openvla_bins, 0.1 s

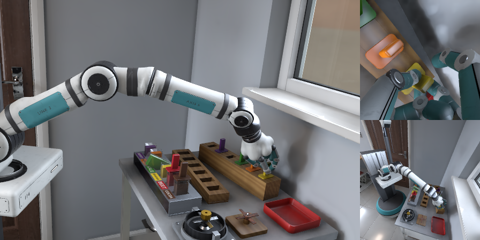R 288 155 1119, 44 70 56, 54 29 -79, 10, tips 0 -11 148, 37 -12 147, 8 12 148, -8 11 148, 20 7 93. Base. Camera 559, 8 -95 -30

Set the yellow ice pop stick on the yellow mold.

128 127 128 128 128 128 0 128 128 127 128 128 128 128 127 127 128 128 128 128 128 128 128 128 128
